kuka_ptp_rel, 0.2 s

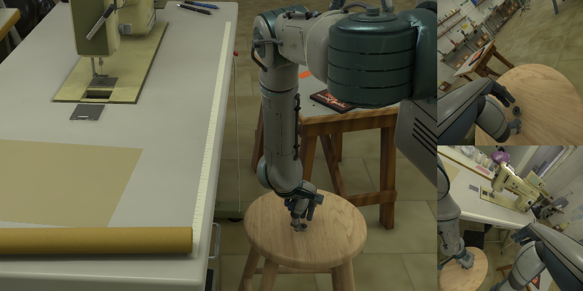R joints 136 35 61 117 82 55 -147, 479 19 976, 0 0 -100, 82 57 0, 93, tips 15 -10 122, 21 103 119, 4 105 123, -13 105 119, -28 101 98. L joints 82 2 7 72 -60 30 -3, 503 92 477, 1 0 -100, -71 71 -1, 34, tips 15 -23 122, 24 -72 123, 6 -72 123, -8 -31 78, -19 -32 71. Torso joints 711. Camera -546 548 1351, 83 -21 -51, -24 -97 -1

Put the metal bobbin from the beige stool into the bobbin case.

L: PTP_REL {A1 -0.89, A2 -0.14, A3 0.28, A4 -1.48, A5 -0.53, A6 -0.63, A7 0.87}
L: GRIP(33.2)
